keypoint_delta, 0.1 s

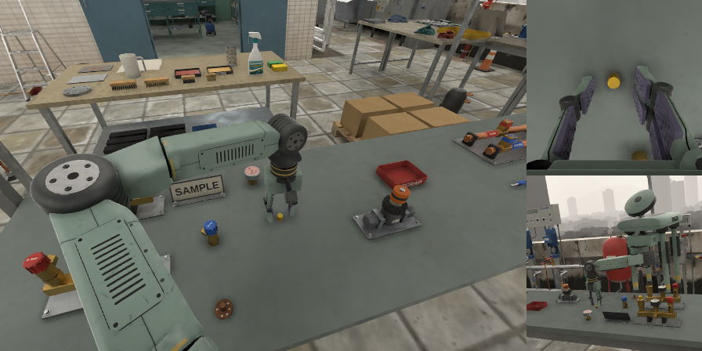R 48 503 443, 0 100 0, -98 0 -19, 48. Base. Head -7 40. Camera 537, 0 65 76, 100 0 0

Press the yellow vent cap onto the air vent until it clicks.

R500508500480500496520500504 B500500500 E501500
